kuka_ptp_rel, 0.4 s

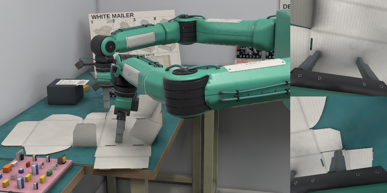R joints 90 37 -92 77 92 -87 40, 698 -253 36, -1 3 -100, -1 -100 -3, 0. L joints 85 13 -90 83 78 -86 69, 639 -20 16, 14 0 -99, -2 -100 0, 100. Torso joints 485. Base. Camera 549 1372 524, 1 -96 -27, -100 0 -2

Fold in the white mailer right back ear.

R: PTP_REL {A1 -1.42, A2 -1.92, A3 -1.74, A4 -6.35, A5 -1.33, A6 1.59, A7 -4.35}
R: GRIP(0.1)
L: PTP_REL {A1 -0.22, A2 -0.02, A3 -0.14, A4 -0.04, A5 -0.20, A6 0.21, A7 0.03}
L: GRIP(100.0)
SET_torso({t1 3.1})
